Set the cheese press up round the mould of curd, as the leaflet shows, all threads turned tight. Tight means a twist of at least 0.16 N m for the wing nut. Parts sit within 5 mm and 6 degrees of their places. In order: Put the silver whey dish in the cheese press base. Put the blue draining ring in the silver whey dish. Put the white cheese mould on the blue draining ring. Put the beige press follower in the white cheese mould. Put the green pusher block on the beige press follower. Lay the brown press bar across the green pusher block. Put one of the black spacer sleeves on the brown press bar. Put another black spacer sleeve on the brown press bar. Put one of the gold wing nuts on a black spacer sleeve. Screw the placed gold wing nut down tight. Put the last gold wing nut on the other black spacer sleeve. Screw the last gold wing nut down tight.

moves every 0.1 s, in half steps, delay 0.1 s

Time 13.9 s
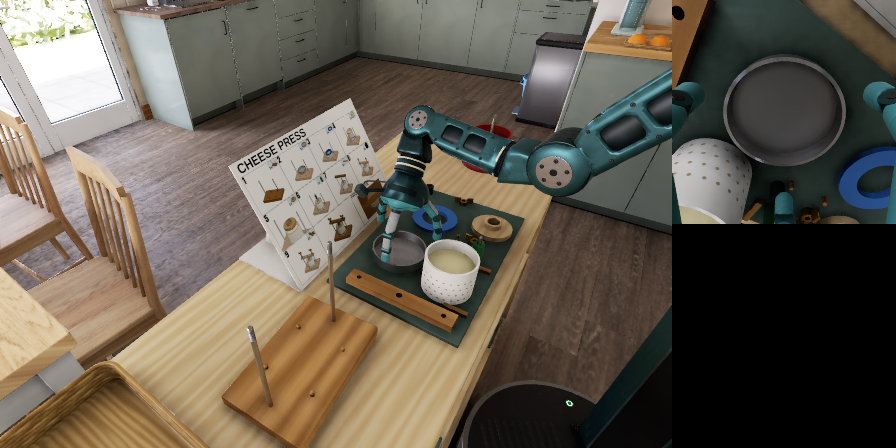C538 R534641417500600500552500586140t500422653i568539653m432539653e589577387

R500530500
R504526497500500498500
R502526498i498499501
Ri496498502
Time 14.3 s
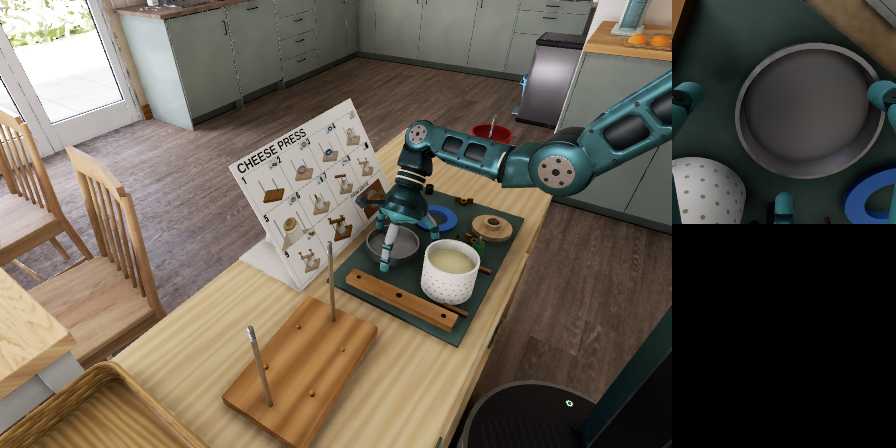C538 R533646418498600503552499585142t500422653i571541651m432539653e589577386

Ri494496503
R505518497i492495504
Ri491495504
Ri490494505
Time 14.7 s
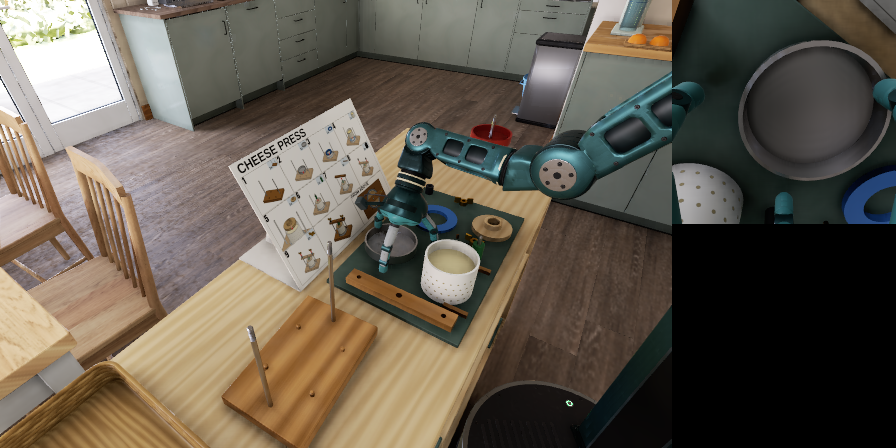C538 R533647418497600505552497585144t500422653i573542650m432539653e590578385

R504512497i488493505
R504494497i487493505
R504476497i487492505
R502464500i487492504
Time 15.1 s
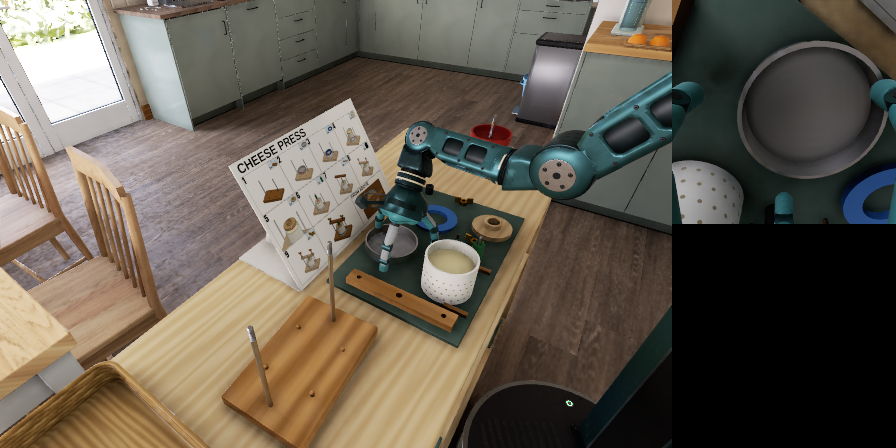C538 R533646418498600504552498585141t500422653i569540652m432539653e590578385

R500464500i493496502
R502472500i504502499
R502484500i507504498
Ri507504498
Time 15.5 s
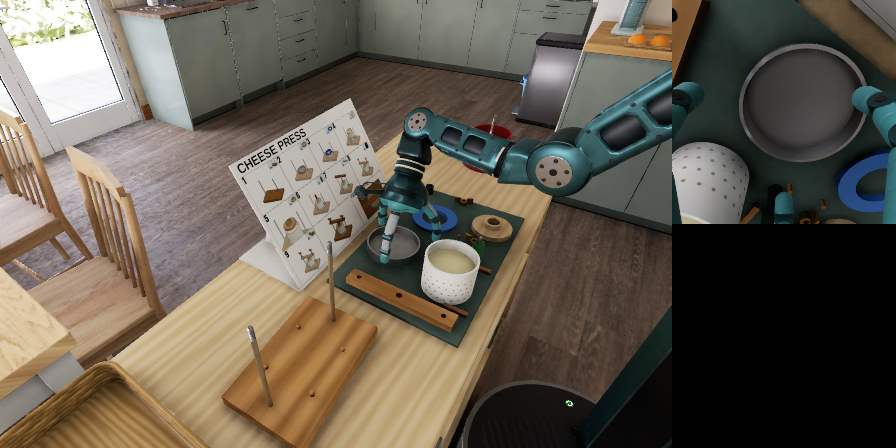C538 R533640418500600501552499585136t500422653i562536655m432539653e589577387

R498498500i504502498
hold
hold
hold
